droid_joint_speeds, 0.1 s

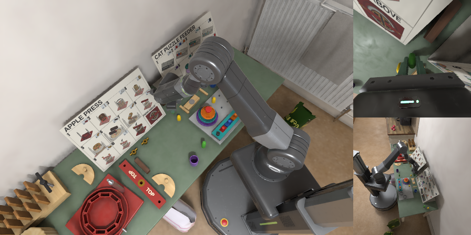R joints -38 56 84 0 39 -27, 511 268 39, 0 0 -100, 91 -42 0, 19. Torso joints 434. Base. Camera -38 448 1068, 43 -15 -89, -39 -92 -3

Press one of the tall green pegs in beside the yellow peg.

[0.11, -0.31, 0.14, 0.00, 0.18, -0.02, 1.00, 0.000, 0.000, 0.000, 0.00]
